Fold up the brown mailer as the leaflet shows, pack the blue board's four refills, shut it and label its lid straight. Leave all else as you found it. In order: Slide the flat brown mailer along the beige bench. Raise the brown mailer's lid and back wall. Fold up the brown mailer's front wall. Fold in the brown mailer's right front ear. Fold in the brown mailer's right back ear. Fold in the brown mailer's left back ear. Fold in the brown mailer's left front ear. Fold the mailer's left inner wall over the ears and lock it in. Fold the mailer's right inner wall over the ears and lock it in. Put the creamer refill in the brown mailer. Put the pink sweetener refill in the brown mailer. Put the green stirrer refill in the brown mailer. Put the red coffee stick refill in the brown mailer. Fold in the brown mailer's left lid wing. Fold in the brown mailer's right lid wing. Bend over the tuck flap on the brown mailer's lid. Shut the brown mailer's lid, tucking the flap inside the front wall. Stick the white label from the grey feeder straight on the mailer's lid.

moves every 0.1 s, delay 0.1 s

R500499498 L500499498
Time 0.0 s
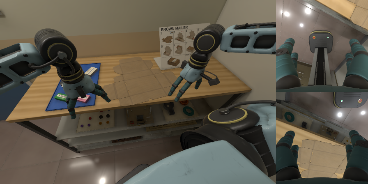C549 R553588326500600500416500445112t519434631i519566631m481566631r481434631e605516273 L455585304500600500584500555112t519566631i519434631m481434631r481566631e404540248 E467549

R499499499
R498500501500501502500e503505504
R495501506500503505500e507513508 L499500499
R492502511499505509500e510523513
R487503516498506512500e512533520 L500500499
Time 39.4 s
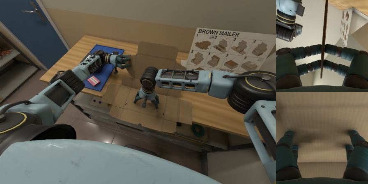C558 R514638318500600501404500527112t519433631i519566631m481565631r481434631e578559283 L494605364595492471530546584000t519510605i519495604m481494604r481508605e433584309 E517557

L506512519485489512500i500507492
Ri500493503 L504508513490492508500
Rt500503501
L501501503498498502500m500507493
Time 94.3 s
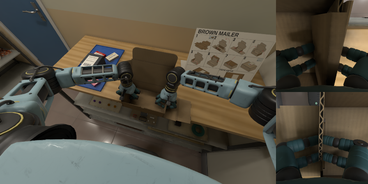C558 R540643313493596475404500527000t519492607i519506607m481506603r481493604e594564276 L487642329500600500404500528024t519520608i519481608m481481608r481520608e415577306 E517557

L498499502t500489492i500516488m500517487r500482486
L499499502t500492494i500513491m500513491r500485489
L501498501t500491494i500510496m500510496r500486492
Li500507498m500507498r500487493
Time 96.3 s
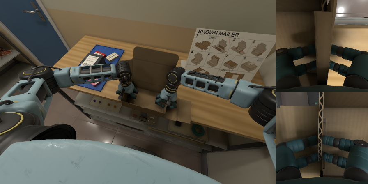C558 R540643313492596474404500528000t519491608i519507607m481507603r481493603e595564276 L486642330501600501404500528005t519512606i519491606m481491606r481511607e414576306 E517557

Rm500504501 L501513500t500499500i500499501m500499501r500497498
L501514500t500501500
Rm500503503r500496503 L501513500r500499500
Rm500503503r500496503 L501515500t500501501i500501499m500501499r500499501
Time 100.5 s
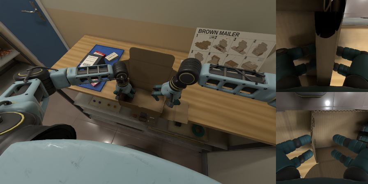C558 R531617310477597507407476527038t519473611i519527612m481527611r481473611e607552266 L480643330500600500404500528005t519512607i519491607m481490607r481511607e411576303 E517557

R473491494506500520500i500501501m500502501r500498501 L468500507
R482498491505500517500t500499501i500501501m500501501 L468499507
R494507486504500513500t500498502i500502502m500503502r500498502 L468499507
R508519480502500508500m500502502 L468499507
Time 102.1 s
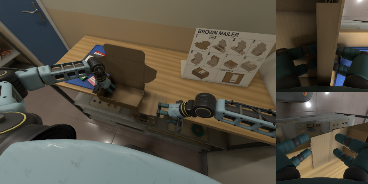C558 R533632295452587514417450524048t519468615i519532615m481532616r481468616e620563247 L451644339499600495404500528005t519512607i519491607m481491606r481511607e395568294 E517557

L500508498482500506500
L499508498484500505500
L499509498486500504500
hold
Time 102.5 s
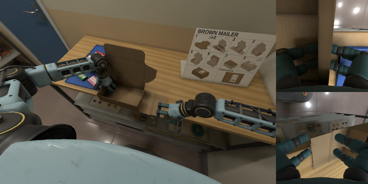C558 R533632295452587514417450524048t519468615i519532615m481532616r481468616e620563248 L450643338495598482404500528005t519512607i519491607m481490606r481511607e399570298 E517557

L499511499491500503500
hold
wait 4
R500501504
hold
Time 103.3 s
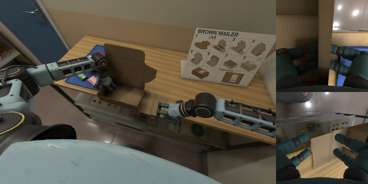C558 R533632295452586515417450524048t519468615i519532615m481532616r481468616e620563248 L450643339494598480404500528005t519512607i519491607m481490606r481511607e400570299 E517557

hold
R499500502
hold
hold
R500515502500501500500
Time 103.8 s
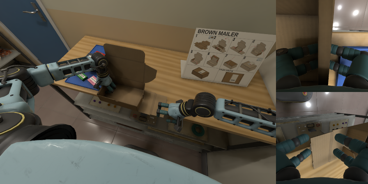C558 R533632296452587515417450524048t519468615i519532615m481532616r481468616e620563248 L450643339494598480404500528005t519512607i519491607m481490606r481511607e400570299 E517557

R500529502
R500534502
R499529502500501500500
R496519503
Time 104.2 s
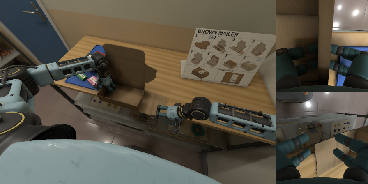C558 R533641296452586515417450525048t519468615i519532615m481532616r481468616e619567248 L450643339494598480404500528005t519512607i519491607m481490606r481511607e400570299 E517557

R492510504
R484503507
R479498509
R481490509499500499500
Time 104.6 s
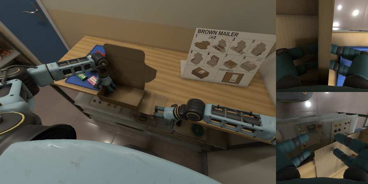C558 R529644297452586515417450525048t519468615i519532615m481532616r481468616e617570251 L450643339494598480404500528005t519512607i519491607m481490606r481511607e400570299 E517557

R486480508
R487468512499500497500e493485517
R484460517499500496500e489481523
R478457524498500494500e481478532
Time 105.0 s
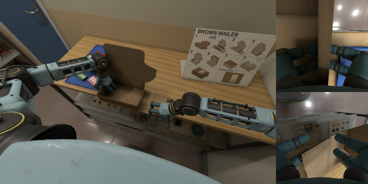C558 R524636300454588515416452526048t519468615i519532615m481532616r481468616e614569256 L450643339494598480404500528005t519512607i519491607m481490606r481511607e400570299 E517557

R473459527497500493500
R468463529497500494500
R463468529498500495500r500501499
R458474529499500496500
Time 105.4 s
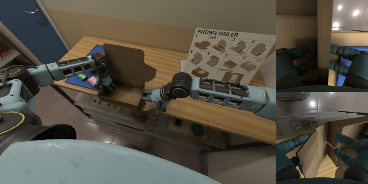C558 R515622309461591512413459528048t519468616i519532615m481532616r481467616e606561268 L451643338494598480404500528005t519512607i519490607m481490606r481511607e401570299 E517557

R454481528
R452492525500500498500e453494527
R452502521
R461512516500500498500
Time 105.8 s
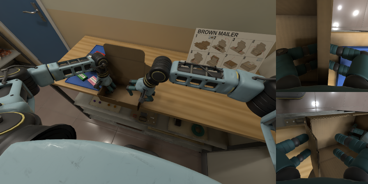C558 R498616317465593511411463528048t519468616i519532615m481532616r481468615e589558280 L451643338494598480404500528005t519512607i519490607m481490606r481511607e401570299 E517557

R475516510
R498506503501500502500
R520492496502500506500
R537482490503500509500r500499501
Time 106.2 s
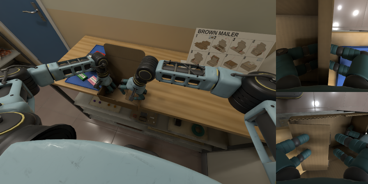C558 R492618320465593511411463528047t519469615i519532615m481532616r481469615e579559284 L451643338494598480404500528005t519512607i519491607m481490606r481511607e401570299 E517557

R546480487503500510500t500499501
R551484486503500509500e558497465
R553489485502500509500e557498458
R554495484502500508500
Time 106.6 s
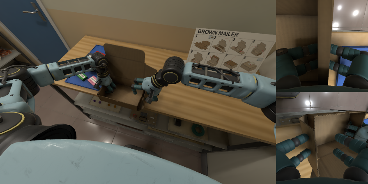C558 R507611315455588515416452526048t519467616i519532615m481532616r481467616e598559275 L450643338494598480404500528005t519512607i519491607m481490606r481511607e401570299 E517557

R554501483501500506500
R553509484501500505500
R549517485501500504500
R539529488500500503500
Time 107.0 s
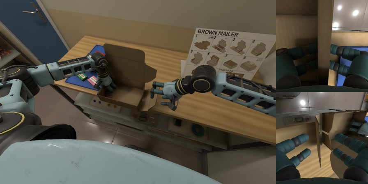C558 R526611309447583517421445525048t519468616i519532615m481532616r481467616e615560258 L450643339494598480404500528005t519512607i519491607m481490606r481511607e401570299 E517557

R527537492
R513538497
R503532500500500500500
R499520502
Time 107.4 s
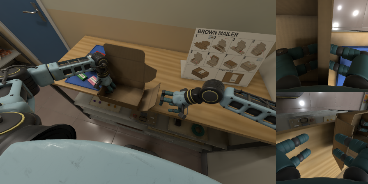C558 R535623306445582517422443525048t519468616i519532615m481532616r481467616e620564247 L450643339494598480404500528005t519512607i519491607m481490606r481511607e400570299 E517557

R498509502
hold
hold
hold
R491499506e496496510
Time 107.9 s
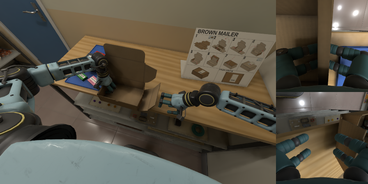C558 R535627306445582518422443525048t519468616i519532615m481532616r481467616e620566247 L450643339494598480404500528005t519512607i519491607m481490606r481511607e401570299 E517557

R482496510e491498518
R469492516499499499500e484500529
R461489520e477501536
R456487523499499498500
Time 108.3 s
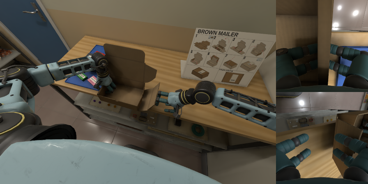C558 R530625309446582517422443524048t519468616i519532615m481532616r481467616e617566252 L450643339494598480404500528005t519512607i519491607m481490606r481511607e400570299 E517557

R454488524499500496500
R454493525499500495500
R456501525498501493500i500499500m500499500r500501500
R464511523497501491500t500501499m500500499r500501499
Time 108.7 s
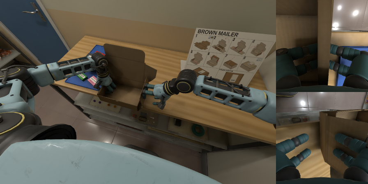C558 R514621316449585516419447525048t519468616i519532615m481531616r481467616e605565267 L450643338494598480404500528005t519512607i519491607m481490606r481511607e401570299 E517557

R473519519496500487500r500501500
R484524514495500484500t500503499i500496499m500497499r500504499
R492526509495500481500t500506498i500492497m500492497r500509497e459495521
R497526506494500480500t500510496i500487494m500486494r500515494e462492517
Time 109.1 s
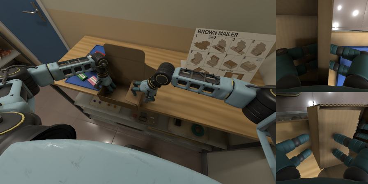C558 R504627323462592511412460527044t519469615i519529614m481530614r481469616e589565278 L451643339494598480404500528005t519512607i519491607m481490606r481511607e401570299 E517557

R500525504494500479500t500509496i500488494m500487494r500513494e460494515
R501524503494501479500t500502499i500496499m500496499r500504498
R502523502494501480500t500498498i500506500m500506500r500494498
R502521501496500485500t500497498i500509500m500508500r500492498
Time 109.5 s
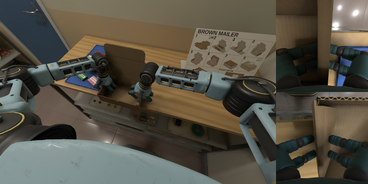C558 R504635324486599504405485529024t519478611i519518609m481518609r481481610e575563284 L451643339494598480404500528005t519512607i519490607m481490606r481511607e401570299 E517557

R503518501497500491500t500501498i500505499m500505499r500496498
R503513502r500501499
Rt500504499i500501500m500501500r500505500
R502504503500500499500t500503498i500496498m500496498r500505498
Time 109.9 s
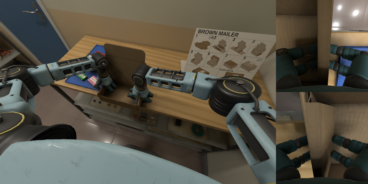C558 R505641324500600500404500530031t519477609i519525609m481525609r481476609e567565285 L451643338494598480404500528005t519512607i519490607m481490606r481511607e401570299 E517557

Rt500505497i500490496m500490496r500508496
R503502502t500508495i500484492m500484492r500512492
R505501501t500508495i500484491m500484491r500512492
Rt500508494i500484489m500484489r500513491
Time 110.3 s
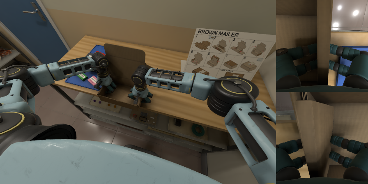C558 R505642324501600500404500529022t519482607i519520607m481520607r481483606e566565285 L451643338494598480404500528005t519512607i519490607m481490606r481511607e401570299 E517557

R505500501i500487491m500487491r500511492
R503499501i500492495m500492495r500508495
Rt500510493i500491497m500491497r500511496
R501499501t500510494i500490496m500490495r500511495
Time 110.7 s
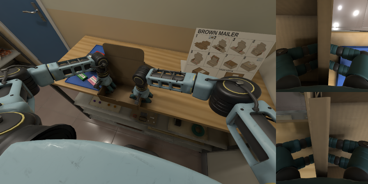C558 R506642324501600500405501530006t519487606i519510602m481510602r481490602e567565285 L451643338495598479404501528005t519512607i519490607m481490606r481511607e401570299 E517557

R502499501t500508495
Ri500489492m500489492r500511493
R501499501
R502499501
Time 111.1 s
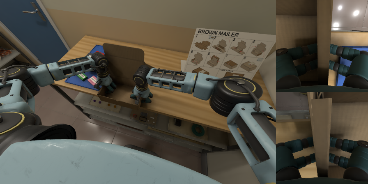C558 R506641324501600500405501530004t519490606i519510604m481510604r481491604e568565285 L451643338495598479404501528005t519511607i519490607m481490606r481511607e401570299 E517557

Rr500511492
Rt500506495
Rm500488491
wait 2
R501503500t500504498i500492495m500492494r500507495
R501507500t500502499i500494497m500494496r500505497
R502511500t500501500i500496498m500496498r500503498
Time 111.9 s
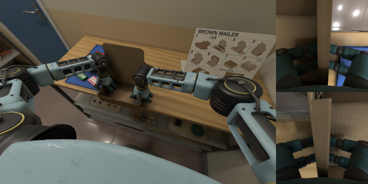C558 R507641324501600500405501530004t519490606i519510604m481510605r481491604e568565285 L451643338495598479404501528005t519511607i519490607m481490606r481511607e401570299 E517557

R502513501t500500499i500497498m500497498r500502498
R502514501t500499500i500498499m500498499r500502499
R502516501t500499501i500499500m500499500r500501501
R502515501r500501501
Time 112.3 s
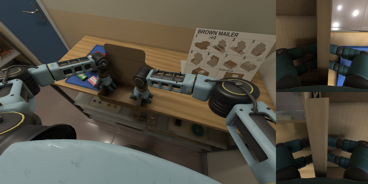C558 R507644324501600500405500530006t519488607i519510604m481511604r481490604e567567285 L451643339494598479404500528005t519511607i519490607m481490606r481511607e401571299 E517557

R502516501t500501499i500501502m500501502r500500502
R502516501t500501499
Ri500501502r500500501
Rt500502500i500499501m500499501r500502500
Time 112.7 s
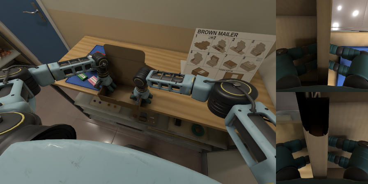C558 R506645324500600501405500530007t519488607i519511605m481512605r481489606e567567285 L451643339494598479404500528005t519511607i519490607m481490606r481511607e401571300 E517557

Rr500502500
Rm500498500
Rt500503499i500497499m500497499r500503499 Li500504497m500504498r500495497
R502513501t500506496i500493496m500493496r500508495 Lt500499499i500501499m500501499r500498499
R502511501t500508494i500489493m500489493r500511492 L499511499t500501500i500499500m500499500r500501500
R502507501 L500509498495501501500t500503500i500497500m500497500r500503500
R502503501 L500505498496501501500t500501500i500499500m500499500r500501500
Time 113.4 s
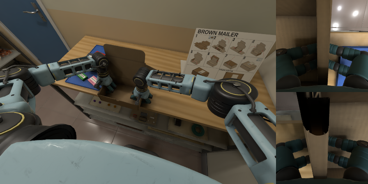C558 R506644324501600500405501530004t519490607i519510606m481510606r481490606e567567285 L451643339494598479404500528008t519512607i519489607m481489606r481512608e401571300 E517557

R501500501 L500501498498501501500t500502500i500498500m500498500r500502500
R501498501 L501494497501501500500t500506500i500494500m500494500r500506500
L501480496505501499500t500509501i500490501m500490501r500509501
L501465496509500497500t500506501i500493501m500493502r500506501
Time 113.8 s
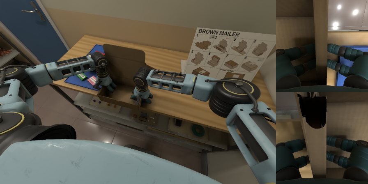C558 R507644323501600500404501529004t519490607i519509606m481510606r481490606e568566283 L451641337494598481404500529017t519517607i519484608m481485607r481516608e400569297 E517557

L499452497512500496500t500507502i500492502m500492503r500508502
R501499498 L497448502513501495500t500505502
R503500503500502501500 L493454516510504496500t500505503i500494503m500494503r500506503
R506500511500505501500 L490465531506507498500
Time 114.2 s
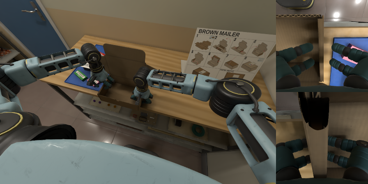C558 R507643323501600500405501530004t519490607i519509606m481510606r481490607e569566283 L450625337499600496405500530033t519525610i519476610m481476610r481524610e393563292 E517557

R509500520500509500500 L487474545503510499500t500506505i500494505m500493505r500506505e509494513
R511500527500511500500e490499501 L485479551501511500500i500495504r500506504e516498518
R512500530501513500500 L483481553501512500500t500509507i500491507m500491507r500509507e520498523
R513499530501513500500 L483482552501511501500e523501523
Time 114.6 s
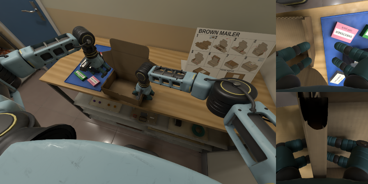C558 R510643330500600499408501540004t519490607i519509606m481510607r481490607e566566283 L445615353500600499409501541045t519531615i519470614m481470614r481531614e395560294 E517557

R510499524501511500500 L486485544501510501500t500504503
R508500518501508500500 L490488533501507501500
R505500510 L495493518501504500500
R503499504501502500500 L498496507
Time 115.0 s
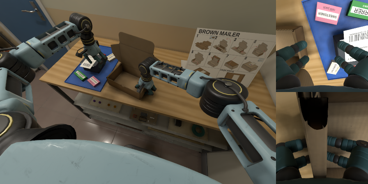C558 R513644339500600499414501551004t519490607i519509606m481510606r481490607e561567283 L440611368500600499414501551057t519537619i519463619m481464619r481536619e402560301 E517557

hold
L500500499501500501500
hold
hold
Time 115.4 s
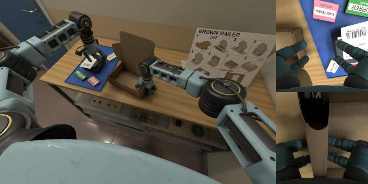C558 R514643340501600500415501552004t519490607i519509606m481510606r481490607e560567283 L440610370500600500415500552057t519537619i519463619m481463619r481536619e404560302 E517557

hold
L501499498
R501499497
R501499495
R501499495
hold
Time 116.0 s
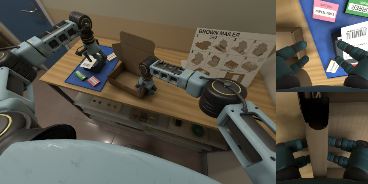C558 R514644339501600500415501552004t519490607i519509606m481510606r481490607e561567283 L440610370500600500415500552057t519537619i519463619m481463619r481536619e404560302 E517557

R501499498
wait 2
Rt500504497i500495496m500495496r500506496
Rt500499500i500499500m500501500r500501500
Rt500498500i500502500m500502500r500498500
Rt500496500i500504500m500504500r500496500
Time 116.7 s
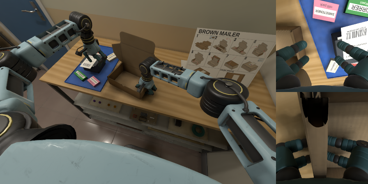C558 R514643339501600500415501552005t519489608i519510607m481511607r481490607e562567283 L440610370500600500415500552057t519537619i519463619m481463619r481536619e404560302 E517557

Rt500493500i500507500m500507500r500493500
Ri500508501m500507501r500493501
Rt500496501
Ri500503501m500502501r500497501
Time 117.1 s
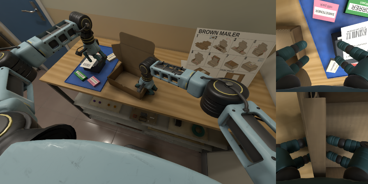C558 R514643339501600500415501552018t519482608i519516607m481517607r481483608e562567283 L440610370500600500415500552057t519537619i519463619m481463619r481536619e404560302 E517557

Ri500501501m500501501
hold
R501499498
R501498498
R501495498t500497500i500503500m500502500r500497500
R500491498
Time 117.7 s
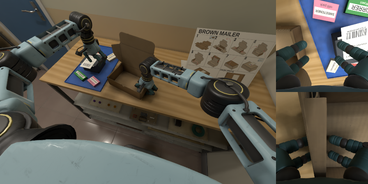C558 R514643339501600500415500552023t519481609i519519609m481520609r481481609e562567283 L440610370500600500415500552057t519537619i519463619m481463619r481536619e404560302 E517557

R500481497t500495501i500505501m500505501r500495501
R499467495
R498455494t500496502i500504502m500505502r500496502
R497448493
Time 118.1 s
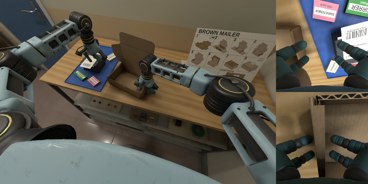C558 R513637338501600500415500552032t519476610i519524609m481523609r481476609e564564283 L440610370500600500415500552057t519537619i519463619m481463619r481536619e404560302 E517557

R498451494r500498501e507475502
R498459495e504478501
R499473496
R500486497
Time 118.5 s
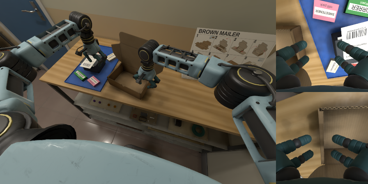C558 R512620337500600501415500552036t519474611i519526611m481526611r481474611e568555285 L440610370500600500415500552057t519537619i519463619m481463619r481536619e403560302 E517557

hold
hold
hold
hold
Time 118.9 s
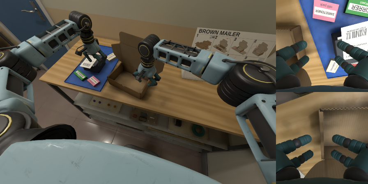C558 R512616337500600500415500552037t519474611i519526611m481526611r481474611e568553284 L440610370500600500415500552057t519537619i519463619m481463619r481536619e404560302 E517557

Lt500501501i500499501m500498501r500502501
R500499498 Lt500508507i500492507m500491507r500509507
Lt500519511i500481511m500481511r500519511
Lt500522510i500477510m500477510r500523510
Lt500517505i500480506m500481506r500519506
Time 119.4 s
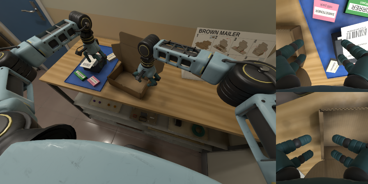C558 R512616336501600500415501552037t519474611i519526611m481526611r481474611e568553285 L440610370500600500415500552084t519551628i519451628m481450627r481550628e404560302 E517557

Lt500508502i500487502m500488502r500512502
Lt500506500r500506500
Lt500503500
Lm500499500r500501500
Rt500498502i500502502m500502502r500498502
